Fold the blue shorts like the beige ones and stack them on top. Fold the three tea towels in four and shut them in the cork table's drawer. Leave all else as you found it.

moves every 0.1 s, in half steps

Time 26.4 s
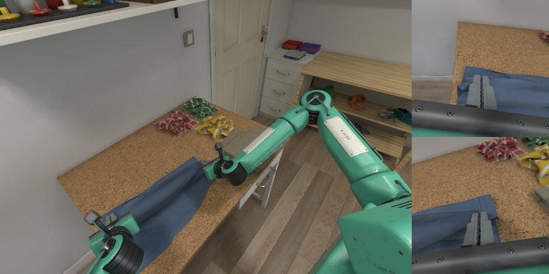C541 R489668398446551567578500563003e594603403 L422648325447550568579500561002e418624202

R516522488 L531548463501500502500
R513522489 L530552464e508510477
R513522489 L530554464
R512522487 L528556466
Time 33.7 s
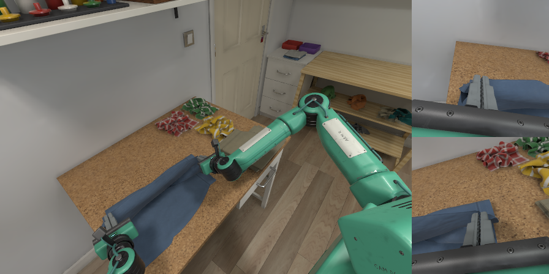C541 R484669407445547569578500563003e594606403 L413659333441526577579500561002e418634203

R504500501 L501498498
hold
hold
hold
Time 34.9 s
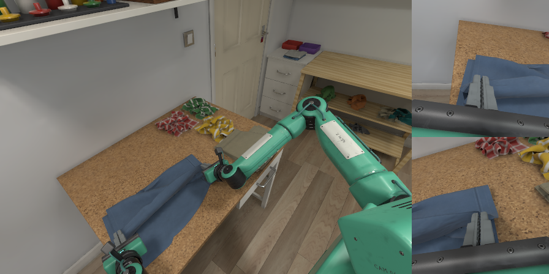C541 R488677401445550567578500563003e594611404 L420672323444539573579500561002e420635197

R515526483495502495500 L520544470486498490500e502498494
R513526483493502494500 L520542472486498490500e501498498
R512526485493500496500 L519542474484500490500
R512526487495500497500e496504501 L516540477484500490500
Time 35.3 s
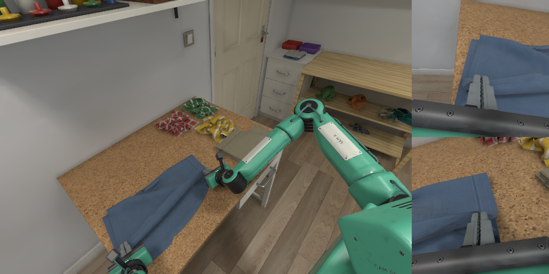C541 R490682398447554566578500563003e593613404 L424680318447549569579500561002e420634195

R512524487495502497500e492504500 L516540479486500490500
R506514491497502497500e496506501 L510524486
R505506497e496506499
L502500499
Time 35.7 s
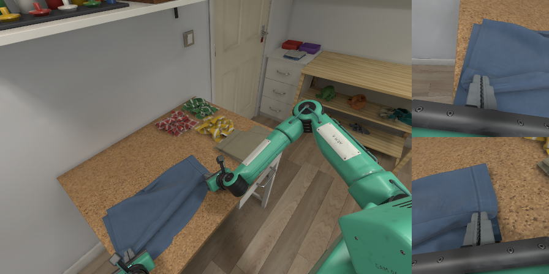C541 R491687395448557564578500563003e592614404 L427687314450557566579500561002e421634195

hold
hold
R504498499 L503498495
R505500497 L509500488
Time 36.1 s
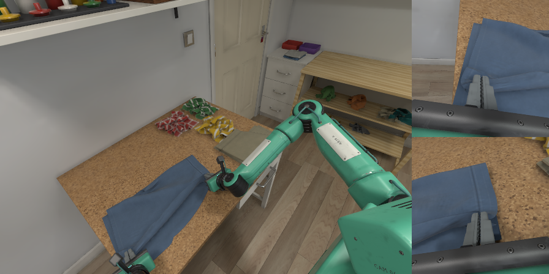C541 R492687395448557564578500563003e592614404 L427687314450557565579500561002e421634194

R505500495 L515500483
R506500493 L515500483
R506500493 L515500483
R506500493 L515500483
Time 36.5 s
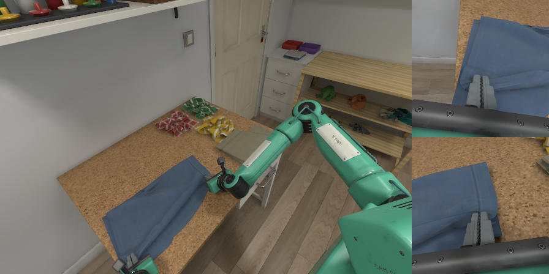C541 R492687393448557564578500563003e591614404 L430687310450557566579500561002e422634192

R505500495 L511498489
hold
L501498498
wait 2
R502500501500500500510 L502498499498500499510
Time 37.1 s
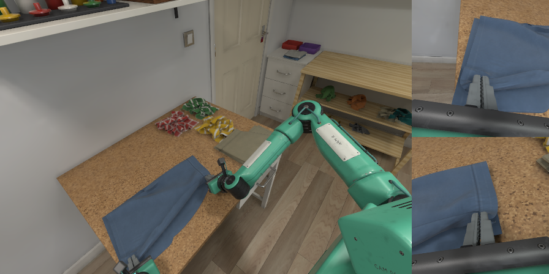C541 R493687393448557564578500563003e591614404 L431687309450557565579500561002e422634191

hold
hold
hold
L502498501
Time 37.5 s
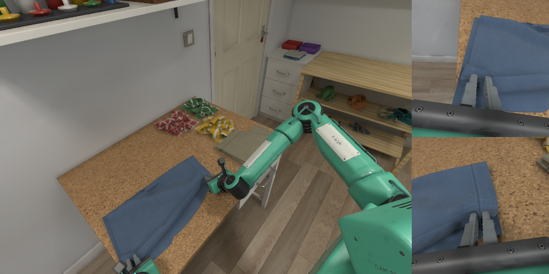C541 R493687393448557564578500563013e591614404 L431687309450558565579500561012e422634191

hold
hold
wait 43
R504498501500500500512 L502498499500500500513
hold
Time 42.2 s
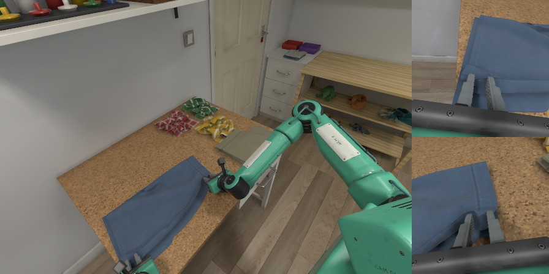C541 R493687393449557564578500563025e591614404 L431687309450558565579500561025e422634191

R502498499
L502498501
hold
R502498501
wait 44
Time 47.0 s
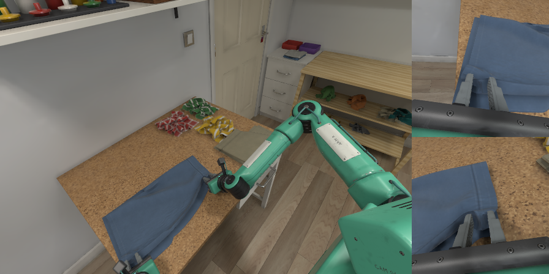C541 R493687393449557564578500563025e591614404 L431687309450558565579500561025e422634191

R505496497498500499508 L503496497498500499507
R517490482495500497500 L512490485491500494500
R531480463490500491508 L521480468481500487515
R540470451488500491500 L528470458475500483500
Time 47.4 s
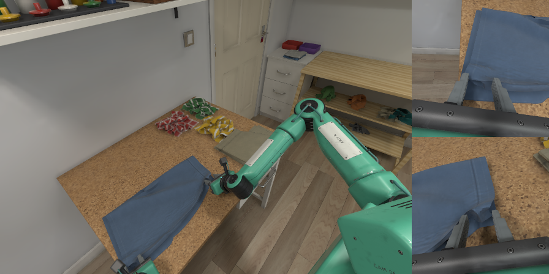C541 R497685388451563561578500563040e593612404 L433685305454567559579500561040e423632189

R542462449488500491500 L528462458476500481500
R535462460485500488500 L523460467478500482500
R526462472481502485505 L516460477479500484505
R518460478478502482500 L512458485481500487500
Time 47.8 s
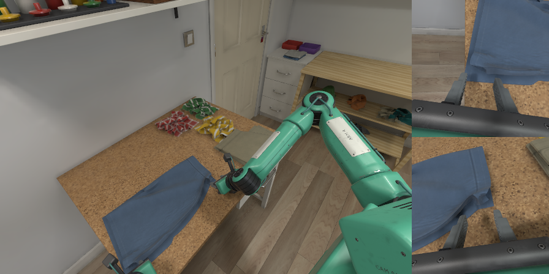C541 R503678380457572554578500562045e596605404 L437678299462579549579500561045e424627186

R516458479478500482500 L510456486481500487500
R515454481479500484500 L510454486481500485500
R515452483479500484505 L509452488481500485505
R512450487479500484500 L508450492481500485500
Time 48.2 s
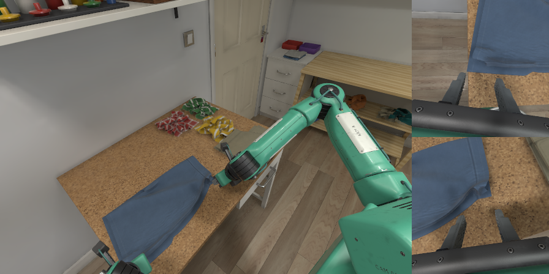C541 R506667376468586540578500562050e600597402 L439667296473589536579500561050e422624189

R509452490479500484500e510468492 L508452494483500487500e488480528
R506468493486500490500 L507468496489500493500
hold
hold
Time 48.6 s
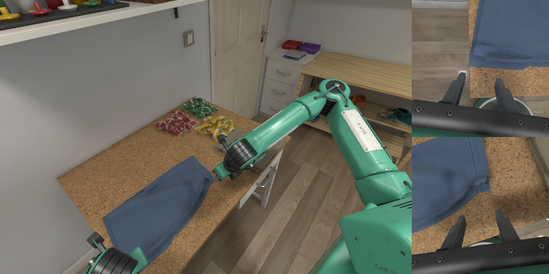C541 R507661375473591533578500562050e602592401 L439662295477593530579500561050e421622193

L502498501500500500500
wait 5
R502500501
hold
hold
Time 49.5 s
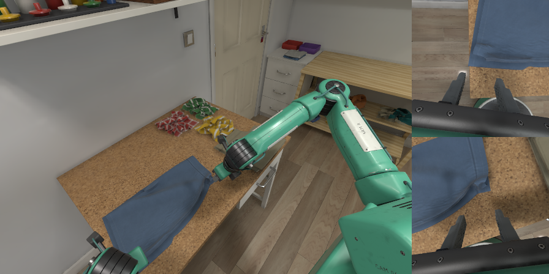C541 R507662375473591533578500562050e602593401 L439662295477593530579500561050e421622193

hold
R502498499
R502500492496502501500
R501504482489504503500e498502499
R497508470482508506500e498502499
R497510458474512505500e496504501
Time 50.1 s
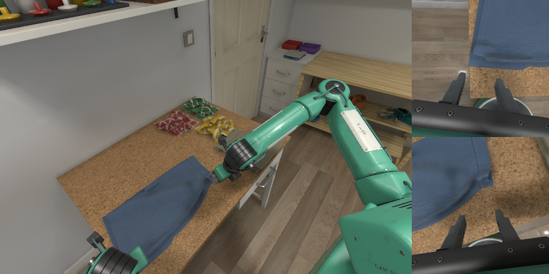C541 R506663371473592527580506560050e601593401 L439662295477593530579500561050e421622193

R493512447465518507500e495510503
R493510434459522508500e495508503
R489506423450526508500e494506500
R486500412442532508500e495510503
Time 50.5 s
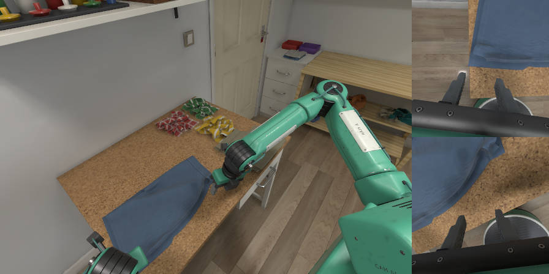C541 R504665358470595503587526541050e600594401 L439662295477593530579500561050e421622193

R484492403434538505500e495514503
R481480398427544501500e495514503
R477466399422550496500e495516505
R470452401415556492500e493518504
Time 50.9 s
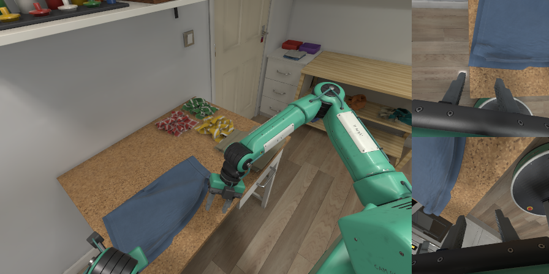C541 R499662336464587465593536494050e599596402 L439662295477593530579500561050e421622193

R462438407410562489500e493518504
R457424420404566481500e495520505
R450414437399568475500e493522504
R440410459396570471500e491522504
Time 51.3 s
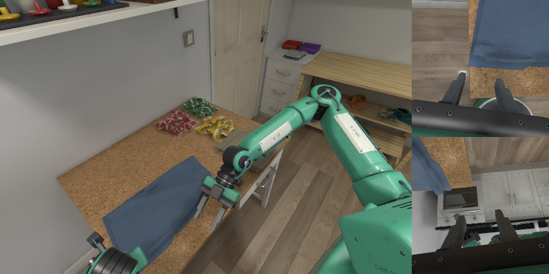C541 R490646319449556435577498437050e597598402 L439662295477593530579500561050e421622193

R434408483393570466500e489524503
R431414509388572460500e491526504
R429424535386572455500
R429438556384572455500
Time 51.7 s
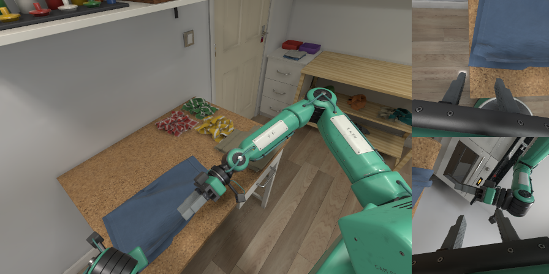C541 R475629320425521438529425440050e595601403 L439662295477593530579500561050e421622193

R433458573386574455500
R442480588386574453500
R452500595386574455500
R466522597389574458500e482516499
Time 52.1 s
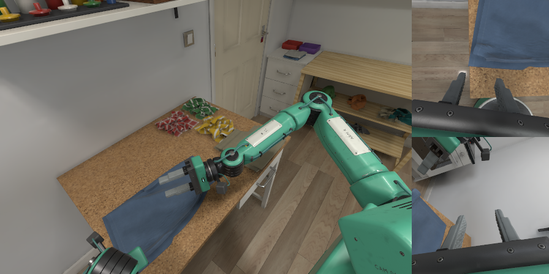C541 R461624338404512473483403518050e592605403 L439662295477593530579500561050e421622193

R484542593395574460500e482508497
R500554585402576462500e482506497
R518566573411576462500e482504497
R534572561418576464500e479500494
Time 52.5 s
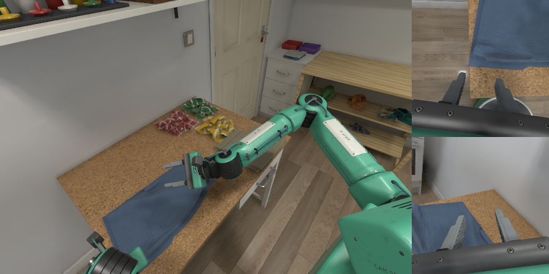C541 R460635356407535511491449585050e589606402 L439662295477593530579500561050e421622193

R546572545426574466500e479502494
R556570531436570467500e481502495
R563564521447566467500e483500495
R567556512456562470500e483504495
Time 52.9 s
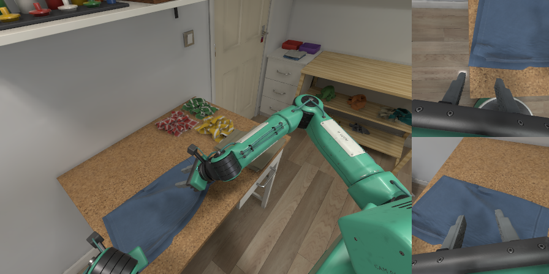C541 R471651364431566530533492594050e585606401 L439662295477593530579500561050e421622193

R567546505464556472500e486504496
R564538500472550474500e486504496
R559528497477542477500e490502497
R552520493482536481500
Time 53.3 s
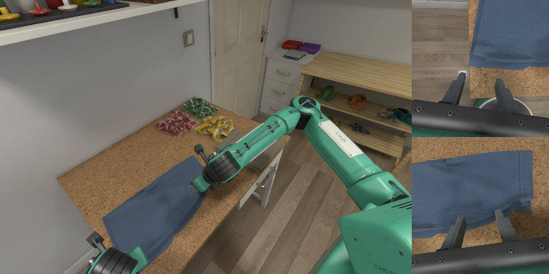C541 R484660364458584533565503576050e583607401 L439662295477593530579500561050e421622193

R543514495488528482500
R535510495491522485500
R524506496494514490500
R515502498497508495500
